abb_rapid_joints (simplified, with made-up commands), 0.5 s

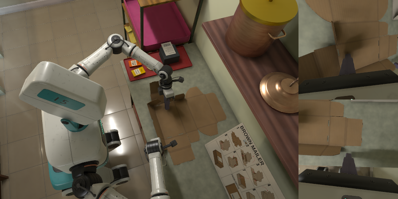R joints 113 47 -116 129 -97 70 -92, 400 -173 36, 24 1 -97, -9 -99 -4, 0. L joints 94 35 -102 85 -72 65 -135, 521 100 15, 0 -35 -94, -1 -94 35, 0. Torso joints 202. Base. Camera 229 -395 1215, 15 43 -89, 96 -29 2
T_ROB_R: MoveAbsJ [113.0,46.6,-116.2,129.2,-97.2,70.2,-92.0], v10, fine, tool0;
T_ROB_R: g_MoveTo 0.0;
T_ROB_L: MoveAbsJ [93.7,34.9,-101.9,85.2,-71.7,65.4,-134.9], v10, fine, tool0;
T_ROB_L: g_MoveTo 0.0;
Set_torso [202.3];
Set_base [0.0,0.0,0.0];

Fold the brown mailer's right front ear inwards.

T_ROB_R: MoveAbsJ [109.9,34.4,-114.9,122.7,-98.5,69.4,-90.7], v150, fine, tool0;
T_ROB_R: g_MoveTo 0.1;
T_ROB_L: MoveAbsJ [92.6,34.2,-102.6,84.4,-72.4,64.5,-135.0], v20, fine, tool0;
Set_torso [200.8];
Set_base [0.0,0.1,0.0];
